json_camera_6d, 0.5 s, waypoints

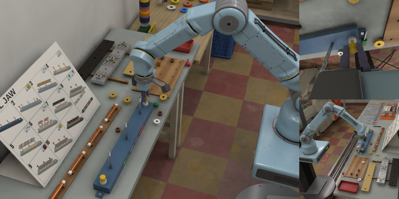R -19 -7 1423, 0 76 66, 33 -62 71, 17. Base. Camera 1003, 0 -75 -66
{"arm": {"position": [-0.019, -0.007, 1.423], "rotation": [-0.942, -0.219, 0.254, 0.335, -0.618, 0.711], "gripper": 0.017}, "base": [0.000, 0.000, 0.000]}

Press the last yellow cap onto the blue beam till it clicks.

{"arm": {"position": [-0.020, -0.002, 1.427], "rotation": [-0.943, -0.217, 0.251, 0.332, -0.621, 0.710], "gripper": 0.009}, "base": [0.000, 0.000, 0.000]}
